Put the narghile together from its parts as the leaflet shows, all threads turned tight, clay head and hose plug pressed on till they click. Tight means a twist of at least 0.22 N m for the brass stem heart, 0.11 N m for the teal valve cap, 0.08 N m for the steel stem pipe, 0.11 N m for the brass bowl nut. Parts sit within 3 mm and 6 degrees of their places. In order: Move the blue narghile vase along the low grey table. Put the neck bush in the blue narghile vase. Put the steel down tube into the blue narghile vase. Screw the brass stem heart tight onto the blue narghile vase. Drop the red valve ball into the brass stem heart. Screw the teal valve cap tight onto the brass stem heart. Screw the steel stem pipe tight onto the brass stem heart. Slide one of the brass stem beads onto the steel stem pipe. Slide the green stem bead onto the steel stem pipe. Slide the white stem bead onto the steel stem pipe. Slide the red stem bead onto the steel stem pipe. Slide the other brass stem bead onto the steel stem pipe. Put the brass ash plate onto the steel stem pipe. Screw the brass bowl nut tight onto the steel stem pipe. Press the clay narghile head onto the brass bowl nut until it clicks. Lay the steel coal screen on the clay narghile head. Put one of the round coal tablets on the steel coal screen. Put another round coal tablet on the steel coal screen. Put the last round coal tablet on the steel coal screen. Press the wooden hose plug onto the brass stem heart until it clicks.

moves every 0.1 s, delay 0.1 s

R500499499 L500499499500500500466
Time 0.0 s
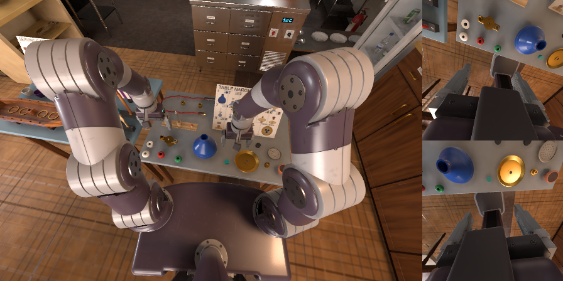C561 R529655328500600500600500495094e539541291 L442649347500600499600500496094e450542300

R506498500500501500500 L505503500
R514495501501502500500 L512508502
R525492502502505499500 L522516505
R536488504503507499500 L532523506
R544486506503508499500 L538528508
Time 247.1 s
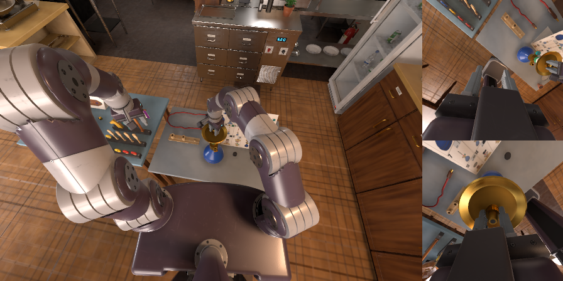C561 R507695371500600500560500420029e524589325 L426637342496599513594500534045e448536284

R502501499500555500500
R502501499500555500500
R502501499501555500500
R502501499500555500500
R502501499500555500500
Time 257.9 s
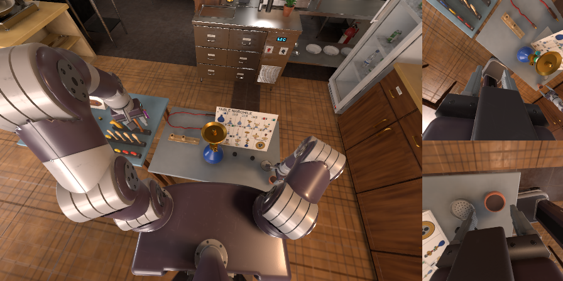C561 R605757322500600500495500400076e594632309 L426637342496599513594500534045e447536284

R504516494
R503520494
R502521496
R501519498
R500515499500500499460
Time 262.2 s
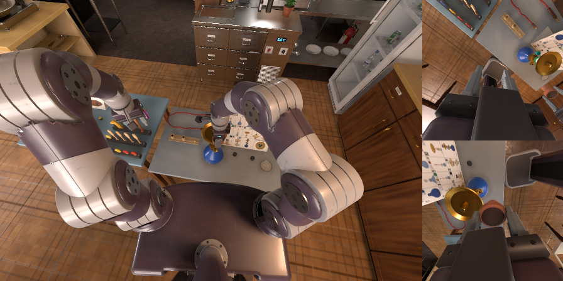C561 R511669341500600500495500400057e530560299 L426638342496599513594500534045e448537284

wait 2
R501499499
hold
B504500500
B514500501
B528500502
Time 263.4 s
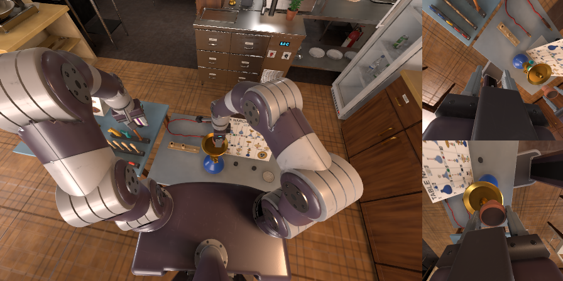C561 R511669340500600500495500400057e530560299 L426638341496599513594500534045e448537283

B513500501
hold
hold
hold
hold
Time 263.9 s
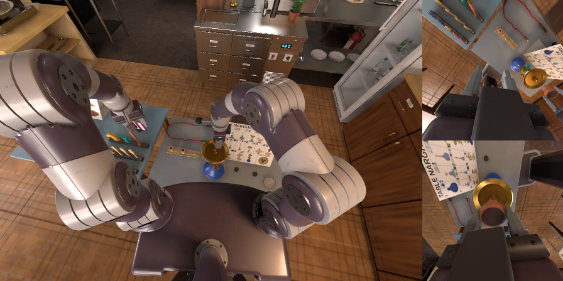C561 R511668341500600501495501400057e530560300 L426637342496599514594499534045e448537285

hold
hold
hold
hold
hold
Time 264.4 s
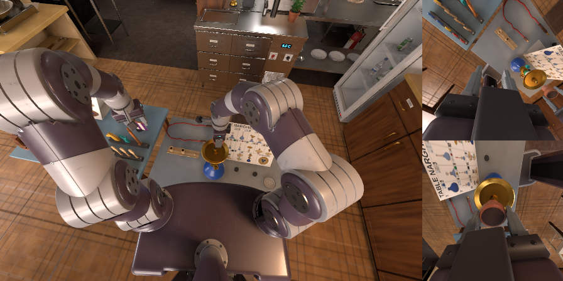C561 R511669341500600500495500400057e530560298 L426638341496599513594500534045e448537283

R498506498
R495515499
R493520499
R493519498
R495515497
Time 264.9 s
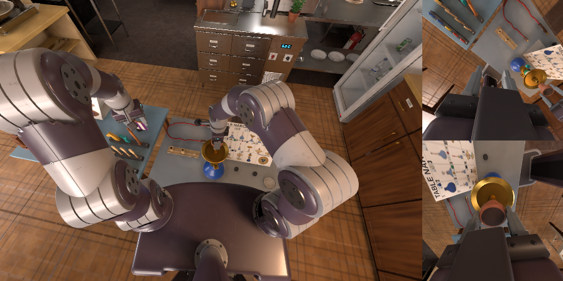C561 R509674341500600500495500400057e528564301 L426638342496599513594500534045e447537284

R498510497
R500507498
R501507498
R501505499
hold
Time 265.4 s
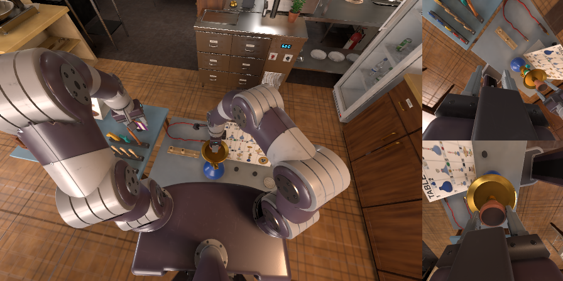C561 R508681341500600501495501400057e526568304 L426638342496599513594500534045e447537284

hold
hold
hold
hold
R501502498
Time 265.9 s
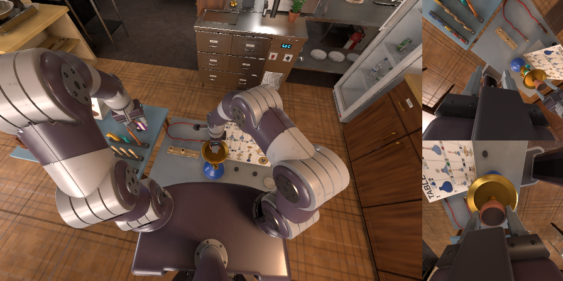C561 R508681341500600501495501400057e526568303 L426638342496599513594500534045e448537283

R501505498
R501508497
R501510497
R501509497
R501510497
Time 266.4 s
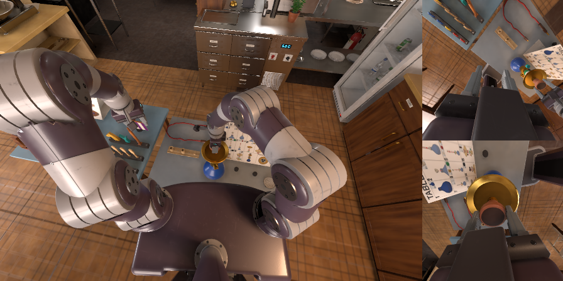C561 R508684341500600501495501400057e525570305 L426638342496599513594500534045e447537284

hold
hold
R501502497
R501499497
R501497497
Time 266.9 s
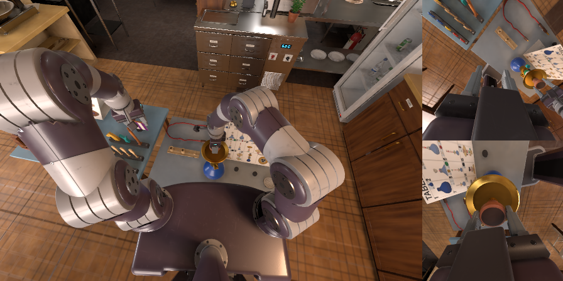C561 R508685341500600501495501400057e525571305 L426638342496599513594500534045e447537284

R501495497
hold
hold
hold
hold
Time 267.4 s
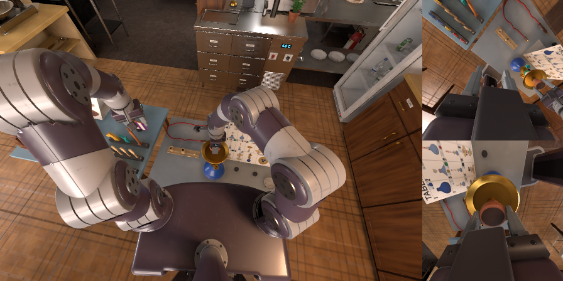C561 R508685340500600501495501400057e525570304 L426638341496599513594500534045e448537283

hold
hold
R501497498500500500517
hold
hold
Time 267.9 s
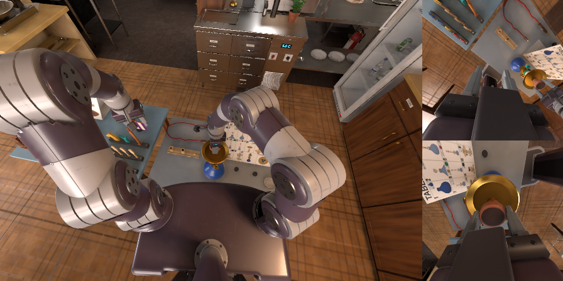C561 R508685341500600501495501400065e525570304 L426638341496599513594500534045e448537283

hold
R501498500
R501487500
R504478498500500500520
R520485494
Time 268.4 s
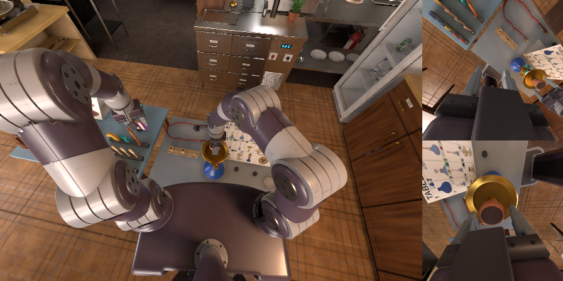C561 R508682341500600501495501400074e526568304 L426638342496599513594500534045e448537284

R538498491
R549511489
R553520490
R553524490
R553526489
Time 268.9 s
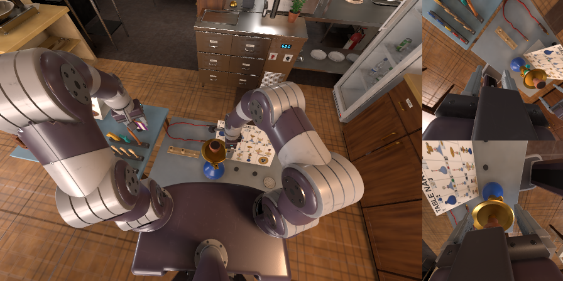C561 R527683337499600501495501400094e536565304 L426638342496599513594499534045e447537284

R551529488
R549532488
R548535489
R546538490
R544540490e532536507 Le500499500
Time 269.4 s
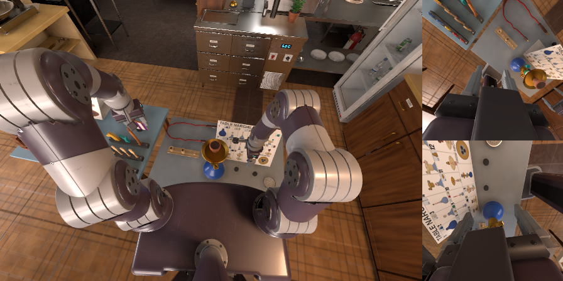C561 R554699332499600500495500400094e552576310 L426638342496599513594499534045e447537284

R541541490
R539542490
R539544490500500499500
R538545491
R536546491
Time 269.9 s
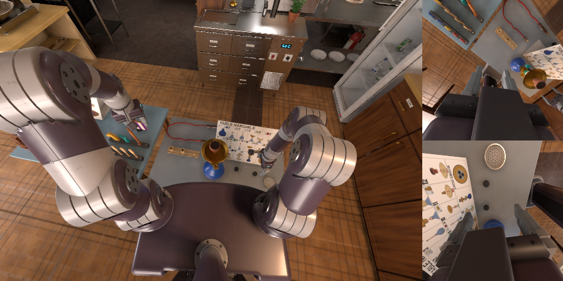C561 R576722327499600500495500400094e570597313 L426637342496599513594500534045e447537284

R535547491
R534547491
R534547491
R534545492
R531542492
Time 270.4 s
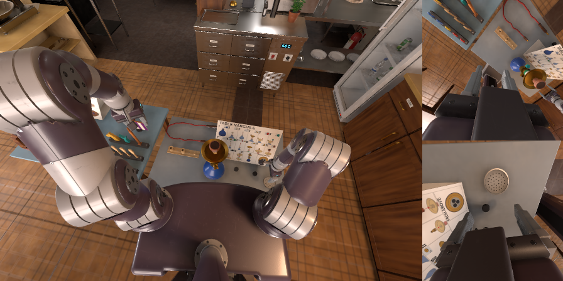C561 R594748323499600500495500400094e585623310 L426637342496599513594500534045e447537284

R526536493
R519526494
R511515496
R505507498
R501502499
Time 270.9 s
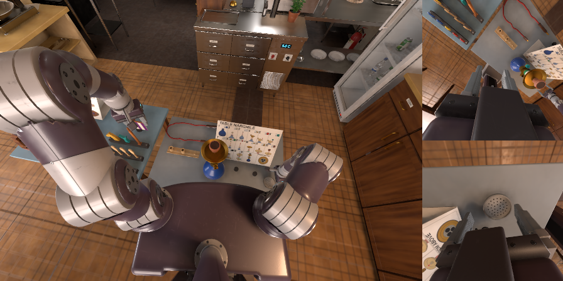C561 R607765320499600500495500400094e590642303 L426637342496599513594500534045e447537284

hold
hold
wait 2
R499499499
R499499500
R499499500
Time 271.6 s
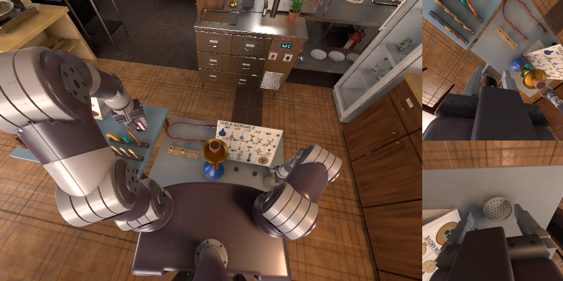C561 R607765320500600500495500400094e590643303 L426637342496599513594500534045e447537284

hold
hold
B500501500
B499509500
R499499499 B498520500
B497527500
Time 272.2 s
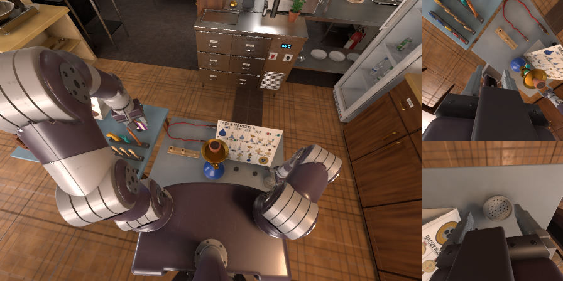C561 R606766320500600500495500400094e589643303 L426637342495599513594500534045e445537284

B497523500
hold
hold
hold
hold
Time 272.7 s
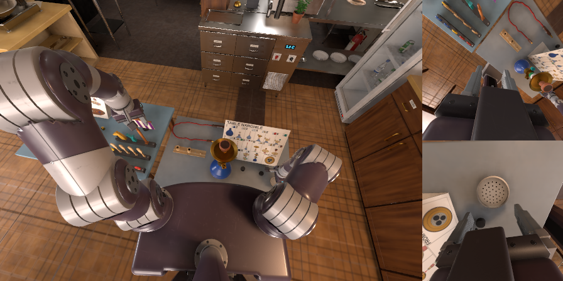C561 R609765321501600500495500400094e594643303 L428638342496599513594499534045e451537284

hold
hold
hold
hold
hold
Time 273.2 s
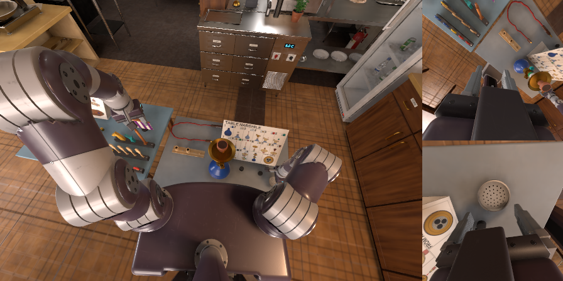C561 R607765320500600500495500400094e591643303 L426638342496599513594499534045e448537284

hold
R507506497
R513513494
R513518494
R509521495500501500500
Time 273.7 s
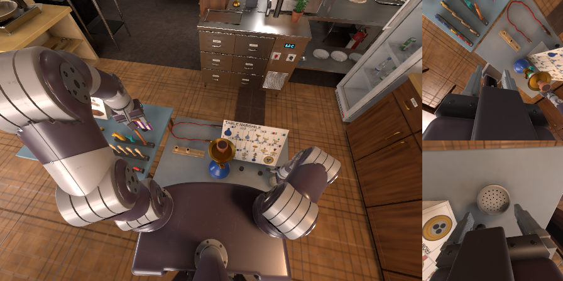C561 R610769319500600500495500400094e591647301 L426637342496599513594500534045e447537284

R505521497
R501518498500500499460
R500509499501500499460
R500502500501500499460
R500501500500500500490
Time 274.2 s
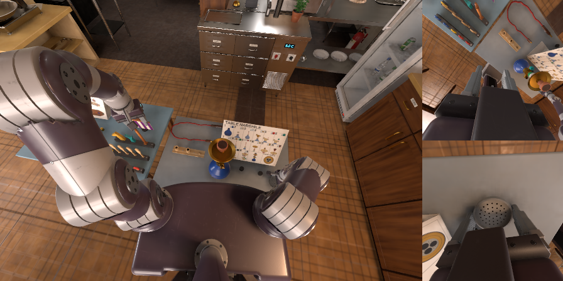C561 R613778318499600500494500400083e590659297 L426637342496599513594500534045e447537284

R500499500500500500490
R499490500501500500490
R497477500
R490463501
R481454502499501500500
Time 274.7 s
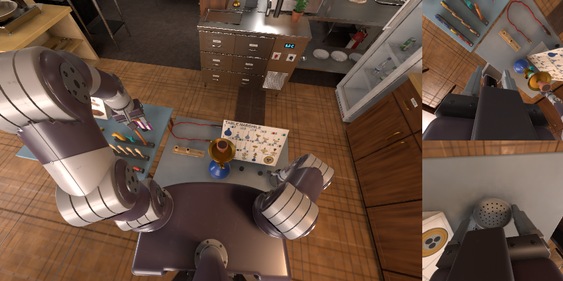C561 R611772318500600501494501400082e591647300 L426637342495599513594500534045e446537284

R474451502499502500500
R469451503
R467451503499502501500
R467452503
R468453503500502501500
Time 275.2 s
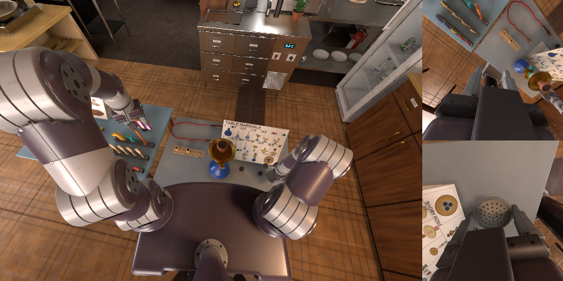C561 R597745321501600500491500400082e585618309 L426637342496599513594500534045e447537284

R467452503
R467452503499502501500
R467452503499502501500
R468452503
R468452503499502501500
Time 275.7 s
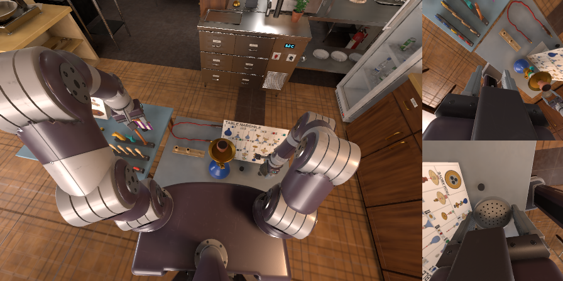C561 R581722323501600501488501401082e575597311 L426637342496599513594500534045e447537284

R467452503
R466452504499502501500e469458485
R466453504e471461482 Le499499501
R464453504500502501500
R462457503500502501500
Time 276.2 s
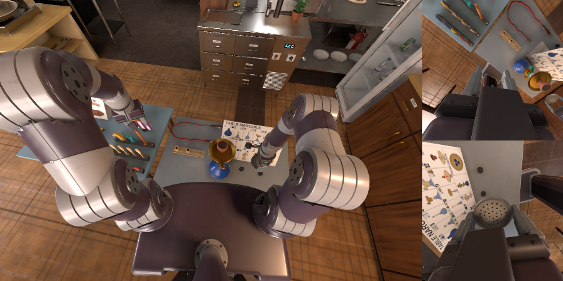C561 R564697325500600500485501401082e559574305 L426638342496599513594500534045e447537284

R459458504499502501500
R456462504499502501500
R454466504499502501500
R453473504
R454482504499501501500
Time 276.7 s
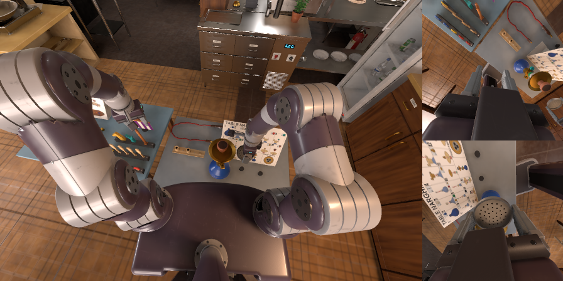C561 R541676328501600500481501402082e545558296 L426638342496599513594500534045e447537284

R463490503500502501500
R475496502
R487498501
hold
R501499499500500501500
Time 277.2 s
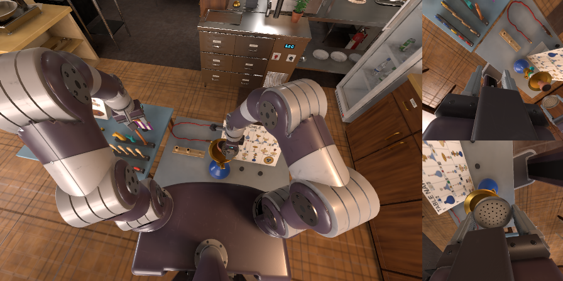C561 R525672330501600500479500402082e537556294 L426638342496599513594500534045e448537284

hold
hold
R495504507
R490509515
R487513521
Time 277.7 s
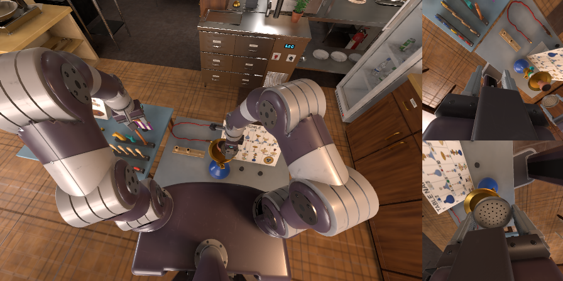C561 R524672332500600500479500402082e536557296 L426638342496599513594500534045e447537285

R486514524
R489513518
R494512509
R498510502
R500508499
